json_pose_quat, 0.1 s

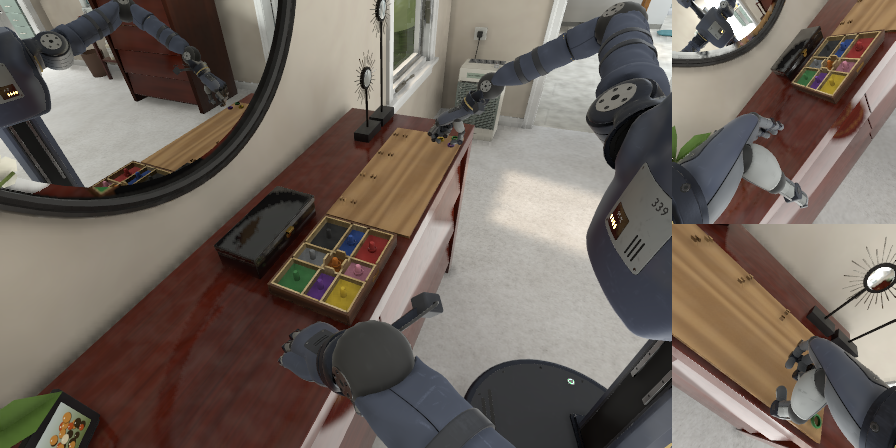R 340 -661 828, 1 0 -100, 98 -20 1, 17, tips 17 25 106, 17 70 107, 7 44 74, -9 40 66, -22 39 60. L 539 225 951, 0 0 -100, -77 64 0, 96, tips 15 12 123, 21 -106 124, 4 -106 125, -13 -107 122, -28 -104 102. Base. Camera 442 475 1461, 19 -73 -65, -98 -18 -9
{"right": {"position": [0.340, -0.661, 0.828], "rotation": [0.001, 0.774, 0.634, 0.005], "gripper": 0.017, "thumb": [0.017, 0.025, 0.106], "index": [0.017, 0.070, 0.107], "middle": [0.007, 0.044, 0.074], "ring": [-0.009, 0.040, 0.066], "little": [-0.022, 0.039, 0.060]}, "left": {"position": [0.539, 0.225, 0.951], "rotation": [0.001, -0.425, 0.905, 0.001], "gripper": 0.096, "thumb": [0.015, 0.012, 0.123], "index": [0.021, -0.106, 0.124], "middle": [0.004, -0.106, 0.125], "ring": [-0.013, -0.107, 0.122], "little": [-0.028, -0.104, 0.102]}, "base": [0.000, 0.000, 0.000]}

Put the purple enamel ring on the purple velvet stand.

{"right": {"position": [0.323, -0.703, 0.825], "rotation": [0.001, 0.797, 0.604, 0.005], "thumb": [0.016, 0.024, 0.106], "ring": [-0.010, 0.040, 0.065], "little": [-0.021, 0.039, 0.059]}, "left": {"position": [0.539, 0.226, 0.951]}}
